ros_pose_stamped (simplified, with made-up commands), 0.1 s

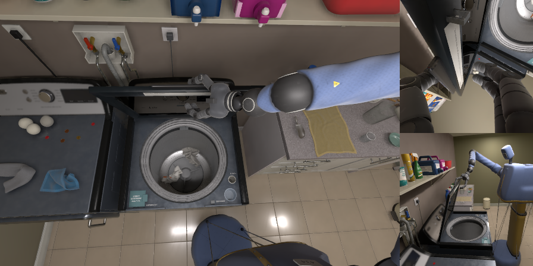R 715 204 1480, 53 58 -62, -81 10 -58, 63, tips 0 -61 177, 15 25 178, -15 25 178. Camera 333 261 2060, 39 -10 -92, -14 -99 5
pose: {position: {x: 0.7152, y: 0.2043, z: 1.4801}, orientation: {x: -0.669, y: 0.604, z: -0.002, w: 0.433}}
gripper: {position: 0.0635}
thumb: {thumb_x: 0.0000, thumb_y: -0.0607, thumb_z: 0.1767}
index: {index_x: 0.0152, index_y: 0.0254, index_z: 0.1779}
middle: {middle_x: -0.0152, middle_y: 0.0251, middle_z: 0.1779}

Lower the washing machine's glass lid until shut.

pose: {position: {x: 0.6631, y: 0.2091, z: 1.4565}, orientation: {x: -0.702, y: 0.589, z: 0.031, w: 0.398}}
gripper: {position: 0.0579}
thumb: {thumb_x: 0.0000, thumb_y: -0.0589, thumb_z: 0.1761}
index: {index_x: 0.0152, index_y: 0.0204, index_z: 0.1779}
middle: {middle_x: -0.0152, middle_y: 0.0201, middle_z: 0.1779}
